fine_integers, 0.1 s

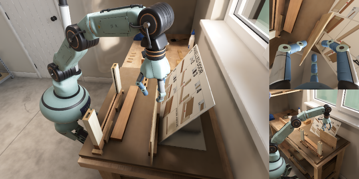R 534 -244 262, 3 0 -100, 100 -1 3, 48, tips 0 -32 147, 28 16 147, -28 16 147. Base. Camera 557 -651 628, -18 74 -65, 98 19 -5
53372,-24390,26206,22201,21947,248,4795,0,-3203,14701,2760,1609,14682,-2764,1602,14683,0,0,0

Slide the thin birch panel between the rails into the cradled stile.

53359,-24336,26223,22198,21944,242,4838,0,-3121,14720,2781,1631,14690,-2788,1623,14691,161,-1681,17
